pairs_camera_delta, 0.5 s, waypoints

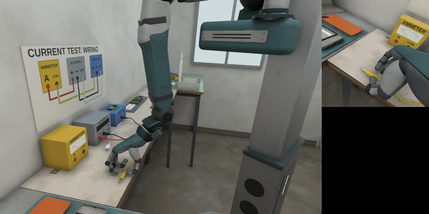R -122 217 597, -7 100 -6, -100 -7 7, 11, tips 18 29 106, 17 66 108, 7 44 74. Base. Camera 412, 4 -94 -33

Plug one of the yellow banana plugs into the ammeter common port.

position x=-1 y=+10 z=+3 rotation rx=+0.1 ry=-0.1 rz=+0.0 grip=-4 thumb thumb_x=+0 thumb_y=+5 thumb_z=+0 index index_x=+0 index_y=-5 index_z=+0 middle middle_x=+0 middle_y=+0 middle_z=+0
